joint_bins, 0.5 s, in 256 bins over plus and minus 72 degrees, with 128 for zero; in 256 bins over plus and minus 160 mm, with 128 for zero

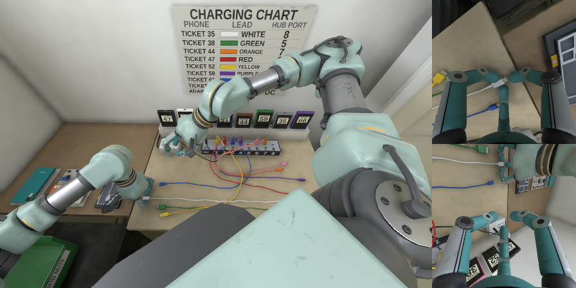R joints 98 54 -107 133 81 -52 75, 446 -116 174, 34 51 -79, 80 29 53, 26, tips 0 -21 147, 18 11 147, -18 10 146. L joints 59 20 -78 103 103 -119 -4, 436 48 -1, 0 0 -100, 53 85 0, 20, tips 0 18 132, 16 -9 133, -15 -9 132. Torso joints 488. Base. Head -33 50. Camera 91 -43 599, 54 -35 -77, -54 -84 0

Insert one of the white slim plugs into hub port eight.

128 128 128 128 128 128 128 47 128 128 128 128 128 128 128 128 128 128 128 128 128 128 128 128 19 128 125 128 127 128 128 129 129 128 128 128 128 128 128 128
